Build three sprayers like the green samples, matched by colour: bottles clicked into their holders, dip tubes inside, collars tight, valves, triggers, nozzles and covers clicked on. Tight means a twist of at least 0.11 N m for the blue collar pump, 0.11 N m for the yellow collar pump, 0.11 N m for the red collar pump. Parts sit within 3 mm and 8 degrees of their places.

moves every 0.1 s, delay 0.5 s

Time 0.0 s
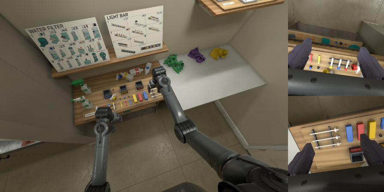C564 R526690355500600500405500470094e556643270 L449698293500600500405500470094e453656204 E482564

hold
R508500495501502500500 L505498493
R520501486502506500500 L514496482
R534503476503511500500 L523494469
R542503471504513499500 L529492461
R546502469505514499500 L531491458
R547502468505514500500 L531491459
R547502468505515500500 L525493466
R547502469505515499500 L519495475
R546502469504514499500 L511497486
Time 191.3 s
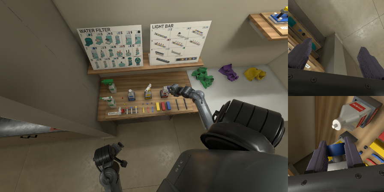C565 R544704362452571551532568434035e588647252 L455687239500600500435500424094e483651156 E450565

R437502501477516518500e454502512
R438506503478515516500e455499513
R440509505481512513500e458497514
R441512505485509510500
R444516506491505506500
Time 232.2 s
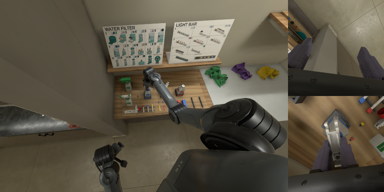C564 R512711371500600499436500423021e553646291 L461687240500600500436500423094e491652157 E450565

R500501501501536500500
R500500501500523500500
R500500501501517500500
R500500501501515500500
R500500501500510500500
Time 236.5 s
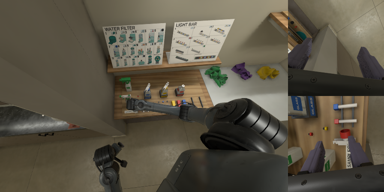C564 R492722331518593532523527407049e567647293 L461687240500600500436500423094e491652157 E450565

R500513500e500513499 L500513500e500513500
R500521499e500519500 L500520499e500519500
R500525500e499521501 L500525500e500521499
R500525501e499521500 L500525500e500521499
R500522500e500521500 L500522500e501521500
R500519499e501521500 L500520500e500521500
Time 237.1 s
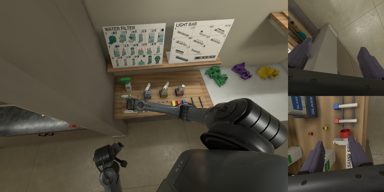C565 R482723334519593531521527406049e555649293 L449689244500600500434500424094e476654159 E450565

R500514501e502521500 L500515501e499521501
R500507501e502514499 Le499514501
Re501504500
L500500500
hold
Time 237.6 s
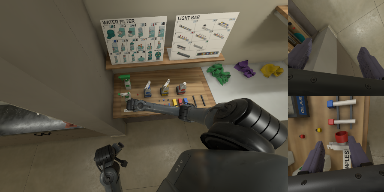C564 R490721337519593531521527406049e563645297 L457686247500600500435500424094e485650162 E450565

hold
R501513501
R502525502500501501500
R502524502
R501518503
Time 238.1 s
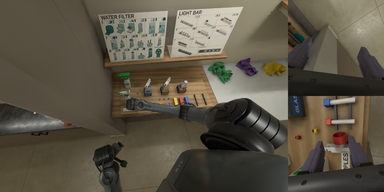C565 R486720332518593532522527406049e560645293 L454685242500600500436500423094e483650158 E450565

R501515503
R501512502
R501507500
hold
hold
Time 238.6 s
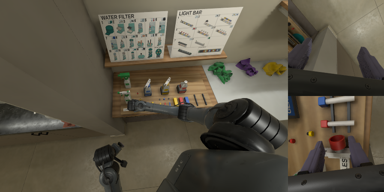C565 R489732331518593532522527406049e561648292 L458689239500600500437500423094e487653156 E450565

R500500500500500500460
R500500500500500500460
R500500500500500500460
hold
R500501500500500500465
hold
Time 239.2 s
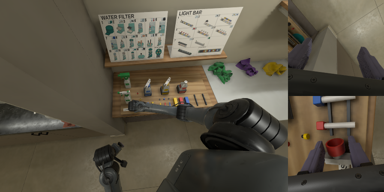C565 R489736331518593532522527406049e559648292 L458689239500600500437500423094e487653156 E450565

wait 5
R501490500
R502479498500502501500
R510473492501508508500
R520471486502515514500
R533468488503520517500
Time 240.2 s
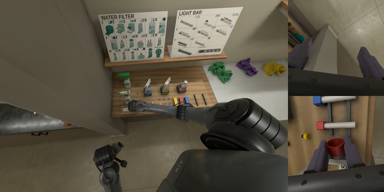C565 R489736331518593532522528406034e559648292 L458689239500600500437500423094e487653156 E450565

R540464496503523518500
R544463506503523518500
R545465513504520518500
R544468520508517522500
R544470525512514525500
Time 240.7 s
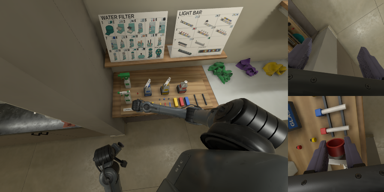C565 R498722327507595531498531405034e579649286 L458689239500600500437500423094e488653156 E450565

R546471528513512525500
R547473530513511525500e525479452
R548476531511510525500
R548479532509508524500
R548483532508507524500
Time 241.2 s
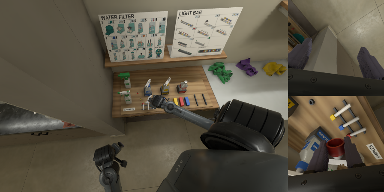C565 R521703335482589543454530417034e605643260 L458689239500600500437500423094e488653156 E450565

R548487532508507524500
R549491532507506523500
R549494532507505521500
R549497533508503518500
R549502532510501514500
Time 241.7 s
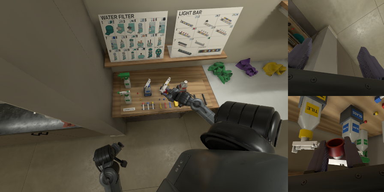C565 R547691352455564563428516432034e617632244 L458689239500600500437500423094e488653156 E450565

R548507530511499511500
R545509527512499508500
R536509521510500505500
R525509514507500503500
R513505507
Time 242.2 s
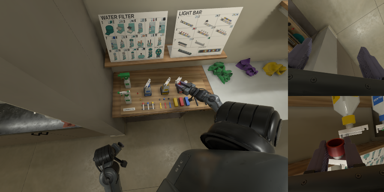C565 R575689370442535573421498438034e620631251 L458689239500600500437500423094e488653156 E450565

R504501502501500500500
hold
hold
R499507500
R499513500
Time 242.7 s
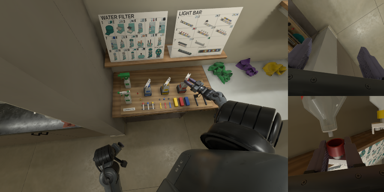C565 R591693380438517576422500437034e620632265 L458689239500600500437500423094e487653156 E450565

R499514501501500500500
R500512501
R501508499
R502504497
R502503498
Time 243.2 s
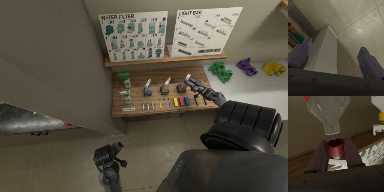C565 R591696380438518576422500437034e619633267 L458689239500600500437500423094e487653156 E450565

R501504499
R500504499503500503500
R500502499507500506500
R500502499509500507500
R500502499508500506500
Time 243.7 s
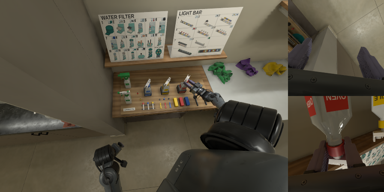C565 R592699380438517577422501437034e618634269 L458689239500600500437500423094e487653156 E450565

R500502500504500503500
hold
R500502499
hold
R500502499501500500512
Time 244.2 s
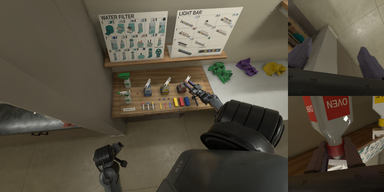C565 R592700380437502578422500437034e613636275 L458689239500600500437500423094e487653156 E450565

hold
hold
hold
R499499501
hold
R500500500
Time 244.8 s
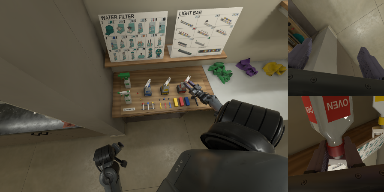C565 R592700380437500577423501437037e612637276 L458689239500600500437500423094e487653156 E450565

hold
hold
R507500492
R513500484
R515501480
R512500484
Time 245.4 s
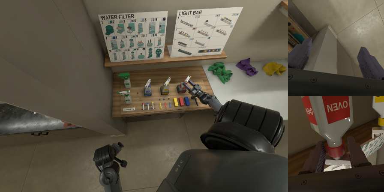C565 R592701380437500578422501437046e612637276 L458689239500600500437500423094e487653156 E450565

R507499492
hold
hold
hold
hold
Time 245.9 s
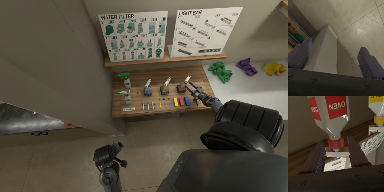C565 R597701373437500578422501437046e615635272 L458689239500600500437500423094e487653156 E450565

R500496500e500495500 L500495500e500495500
R500487500e500487500 L500487500e500487500
R500480500e500481499 L500480500e500481500
R500475500e502479496 L500476500e500479501
R500475499e502478495 L500475500e500480501
R500478499e501479498 L500478500e500480501
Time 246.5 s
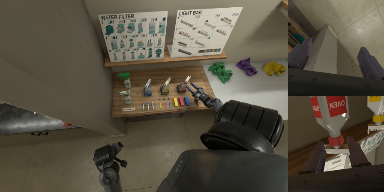C565 R598700372437500578422501437046e615634271 L458688239500600500437500423094e487652156 E450565

R500480500e500480500 L500480500e500480500
R500484501e498481504 L500485500e500480499
R500492501e497487507 L500492500e500485498
Re497495505 Le501493499
hold
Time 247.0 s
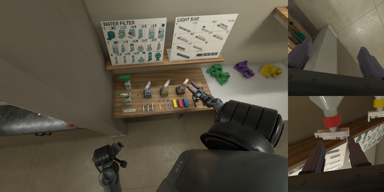C564 R597692372438500578422501438046e614628270 L455680241500600500436500423094e484646158 E450565

hold
hold
R502499493495509497490
R505498486490519493500e488510430
R508496482486523490500e477510423
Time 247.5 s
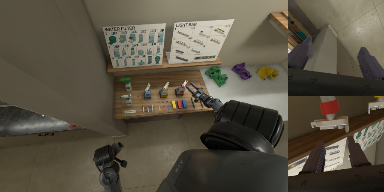C564 R602700373437500578422501437046e619634272 L461688240500600500436500423094e491652157 E450565

R507491488485525489500e471506433
R507486497484525487500e473503450
R504483504481523487500e476504470
R501479513479523494500e480508492
R498478520478524503500e483513513
R495479526477525510500
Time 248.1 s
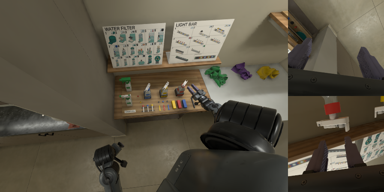C564 R604698368461519590408503460036e611637242 L461687240500600500436500423094e491652157 E450565

R492480531477525514500
R491485531476523515500
R490492528475521515500e461518578
R491502520474518514500e447511579
R489513511472515513500
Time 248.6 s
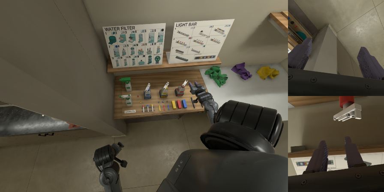C564 R605688373504556583400504502036e600643242 L461687240500600500436500423094e491652157 E450565

R491525497470511512500
R493534486470508510500
R494534480475505507500
R497527481482502504500
R499516487489501502500
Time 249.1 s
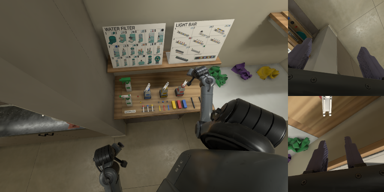C564 R599684387510589545410489543036e579649281 L461687240500600500436500423094e491651157 E450565

R500506495
hold
hold
R500512500500502500500
R500523500500503500500
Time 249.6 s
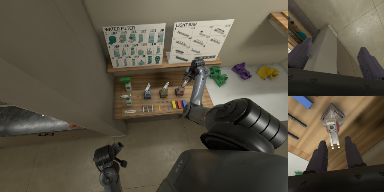C564 R596699380500600501417499555036e574646295 L461687240500600500436500423094e491652157 E450565

R500524499500502499500
R500519500501501499500
R500511500501501500500
hold
hold
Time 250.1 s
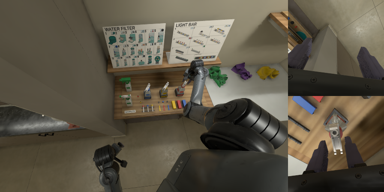C564 R596704380499600499418500557036e576645294 L461687240500600500436500423094e491652157 E450565

R500499500500500500479
R500500500
hold
hold
hold
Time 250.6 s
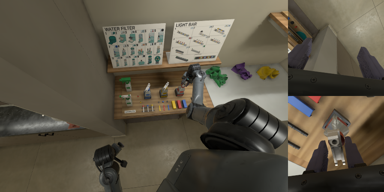C564 R596710379500600500419500559036e578646293 L461687240500600500436500423094e491652157 E450565

hold
R500500500500501500500
R500500500500507500500
R500501500500517500490
R500501500500530500500
R500501500500541500500
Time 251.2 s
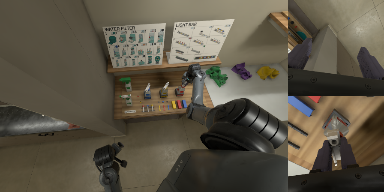C564 R596710379500600500419500559021e578646293 L461687240500600500436500423094e491652157 E450565

R500501500500546500500
R501501500500547500500
R501501500500547500500
R500501500500547500500
R500501500500547500500
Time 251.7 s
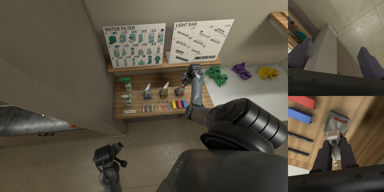C564 R596710380500600500451500587021e576646293 L461687240500600500436500423094e491652157 E450565

R501501500500544500515
R501500499500527500500
hold
R500500500
R499499501500498500500
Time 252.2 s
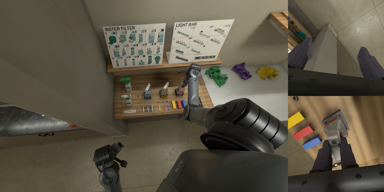C564 R596710380500600500538500593021e574646293 L461687240500600500436500423094e491652157 E450565

R500490500500492500500
R500481500500485500500
R500481500500482500500
R500486500500479500500
R500493500500466500500
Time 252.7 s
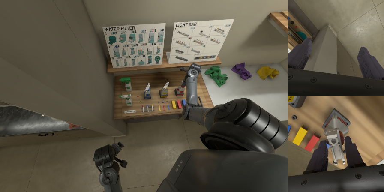C564 R596710380500600500558500581036e573646293 L461687240500600500436500423094e491652157 E450565

R500498500500452500500
R500500500500446500500
R500500500500446500500
R500500500500446500500
R500500500500446500500
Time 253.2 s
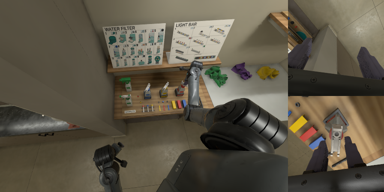C564 R596702380500600500520500598036e574647292 L461687240500600500436500423094e491652157 E450565

R500500500500446500500e503496509
R500500500499446500500
R501499501499445500500
R500500500500445501500
R500500500500446501500
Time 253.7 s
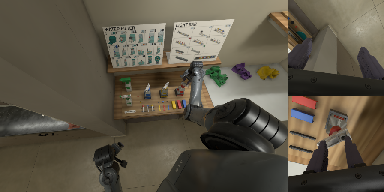C564 R596702379500600500426500567036e575646292 L461687240500600500436500423094e491652157 E450565

R500500500500448500500
R500502501500461500500
R500507500499474500500
R500512500500480500500
R500515500500483500500
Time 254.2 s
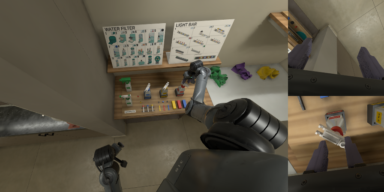C564 R597702379500600500405500470036e578644298 L461687240500600500436500423094e491652157 E450565

R500515499500486500500
R500512500500490500500
R500506500500495500500
R500502500
hold
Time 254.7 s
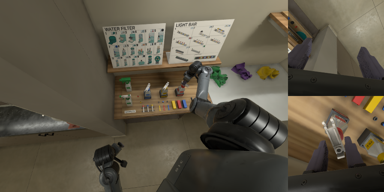C564 R597707380500600500434500425036e585641300 L461687240500600500436500423094e491652157 E450565

R500500500500500501479
hold
hold
hold
hold
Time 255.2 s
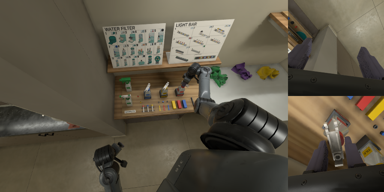C564 R596710379500600500441500419036e588640300 L461687240500600500436500423094e491652157 E450565

hold
hold
hold
R500500500500500499491
hold
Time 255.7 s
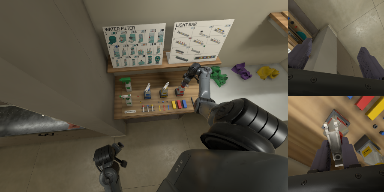C564 R596710380500600500441499419021e588640300 L461687240500600500436500423094e491652157 E450565

hold
R500501500500508500500
R500502500500518500500
R500503500500531499500
R500503500500543499500
R500502500500549499500
R500502500500550499500
R500502500500550500500
R500502500500551500500
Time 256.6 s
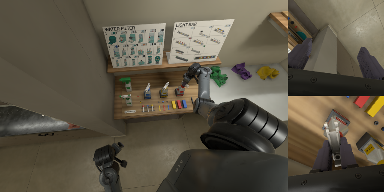C564 R596710380500600499428499431021e586642299 L461687240500600500436500423094e491652157 E450565

R500502500500550499500
R500502500500550500500
R500502500500550500500
R500502500500550500500
R500501500500550500500
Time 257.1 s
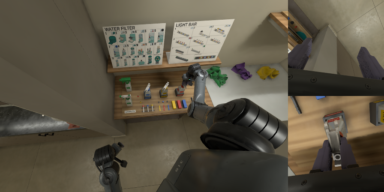C564 R596710380500600500401500515021e579645294 L461687240500600500436500423094e491652157 E450565

R500501500500550500500
R500501500500550500500
R500501500500550500500
R500501500500549500500
R500501500500545500515
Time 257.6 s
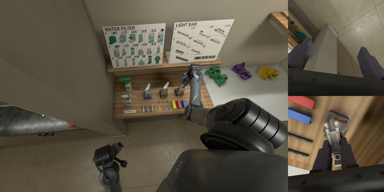C564 R596711380500600500454500589021e575646292 L461687240500600500436500423094e491652157 E450565

R500501500500528500500
R500501499500510500500
hold
hold
hold
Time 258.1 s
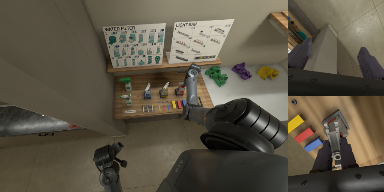C564 R596711380500600500545500589021e572646294 L461687240500600500436500423094e491652157 E450565

hold
hold
hold
hold
R500498501500498500500
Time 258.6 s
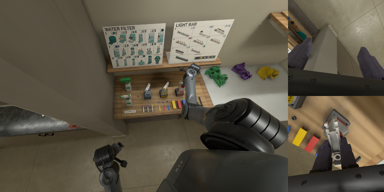C564 R596711380500600500559500581022e572646294 L461687240500600500436500423094e491652157 E450565

R500489501500492500500
R501481500500485500500
R501481500500482500500
R500486500500479500500
R499492500500466500500
R500498500499453500500
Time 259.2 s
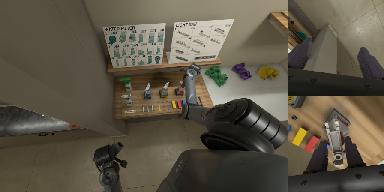C564 R596710379500600500557500582036e573646294 L461687240500600500436500423094e491652157 E450565

R500500500499447500500
R500500500500446501500
R500500500500446501500
R500500500500445500500
R500500500500445500500
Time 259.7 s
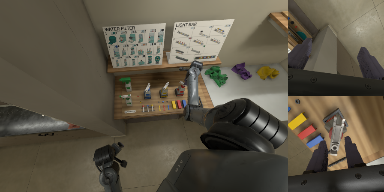C564 R596703379500600500510500600036e574647292 L461687240500600500436500423094e491652157 E450565

R500500500500446500500e503497507
R500500500500446500500
R500500500500445500500
R499500500500445501500
R500500500500448501500
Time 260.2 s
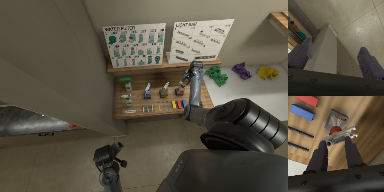C564 R597703380500600500419500559036e575646292 L461687240500600500436500423094e491652157 E450565

R500502501500461500500
R500507500499474500500
R500512500500480500500
R500515500500483500500
R500515499500487500500
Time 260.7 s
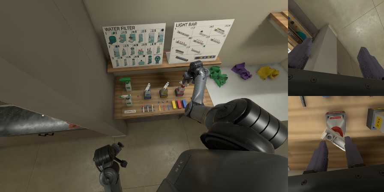C564 R596703379500600500408500460036e577644297 L461687240500600500436500423094e491652157 E450565

R500512500500490500500
R500507500
hold
hold
R500500500500500500479
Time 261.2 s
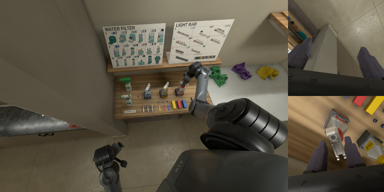C564 R596708379500600500436500423036e584642298 L461687240500600500436500423094e491652157 E450565

hold
hold
hold
hold
hold
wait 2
